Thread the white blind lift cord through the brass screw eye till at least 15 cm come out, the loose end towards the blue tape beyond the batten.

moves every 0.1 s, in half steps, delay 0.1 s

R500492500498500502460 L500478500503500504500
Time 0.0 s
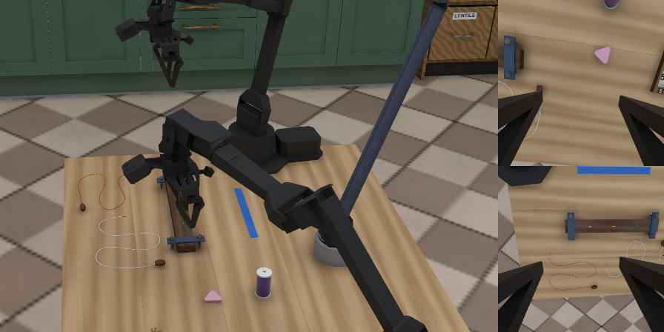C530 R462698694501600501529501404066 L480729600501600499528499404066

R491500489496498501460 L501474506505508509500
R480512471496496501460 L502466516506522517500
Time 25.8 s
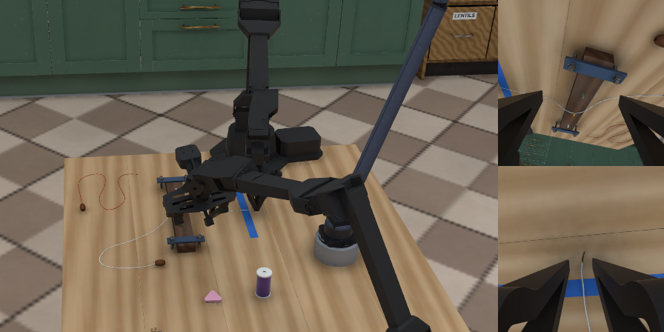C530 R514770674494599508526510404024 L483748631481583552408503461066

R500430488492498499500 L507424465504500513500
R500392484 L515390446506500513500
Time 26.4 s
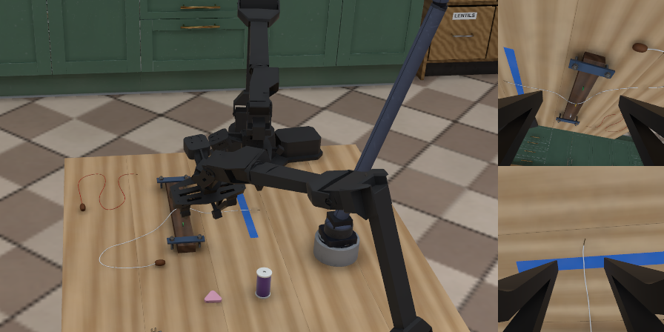C530 R514752673494600507527509404040 L487736621479583552408501461066

R501450494
hold
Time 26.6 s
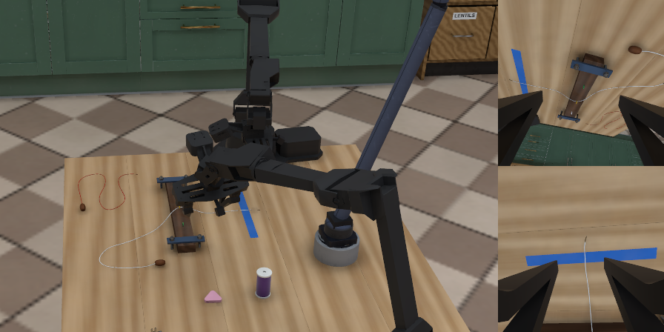C530 R514747674494600507527509404040 L488733618479583552408501461066

hold
hold
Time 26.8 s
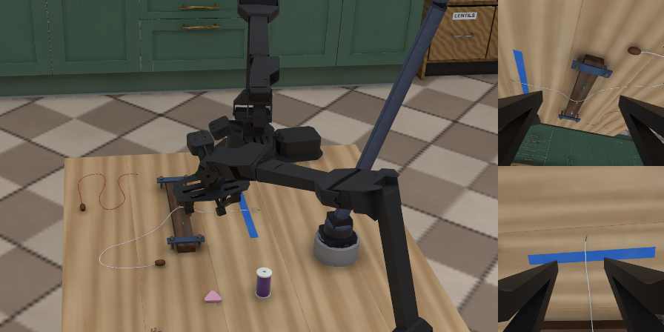C530 R514746674494600507527509404040 L488733618479583552408501461066

hold
hold
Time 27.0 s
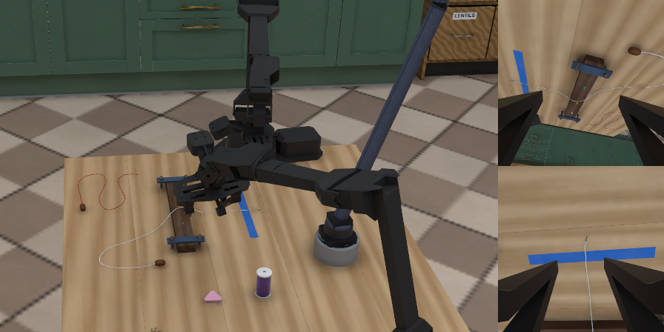C530 R514746674494600508527509404040 L488733618479583552408501461066

hold
hold
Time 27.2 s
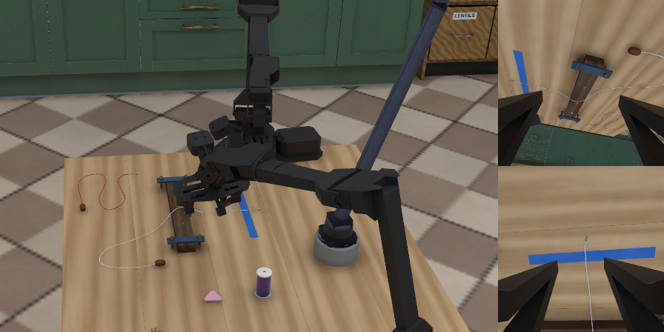C530 R514746674494600508527509404040 L488733618479583552408501461066

hold
hold
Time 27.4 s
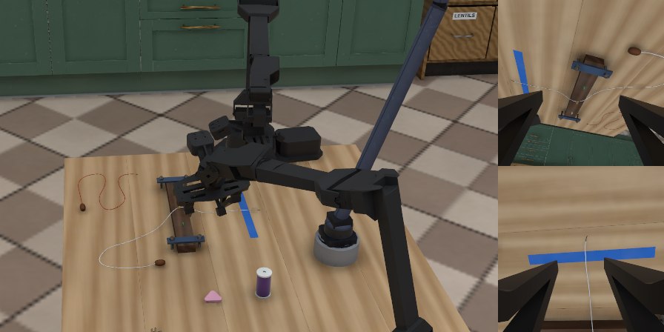C530 R514746674494600507527509404040 L488733618479583552408501461066

done
